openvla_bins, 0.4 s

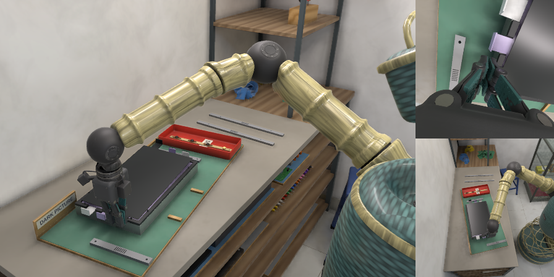R -244 212 1056, -1 85 53, 41 -48 77, 2. Camera 741, 1 -89 -46

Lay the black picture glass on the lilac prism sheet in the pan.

128 128 127 117 126 131 0
